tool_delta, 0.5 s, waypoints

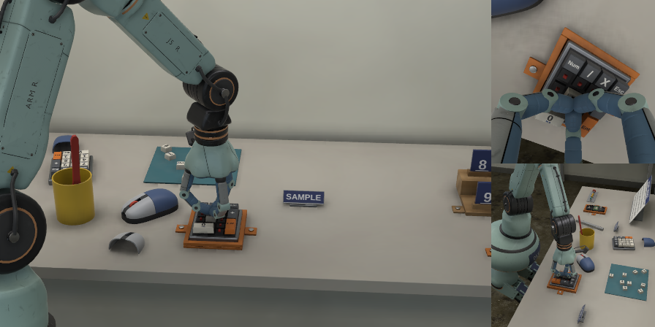R -60 754 1299, 0 100 0, 100 0 -7, 0, tips 0 -8 133, 7 4 134, -7 4 133. Base. Camera 1592, 0 45 89, 100 0 0

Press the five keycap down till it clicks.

R501498514t500514489i482489483m517490484 B500500500
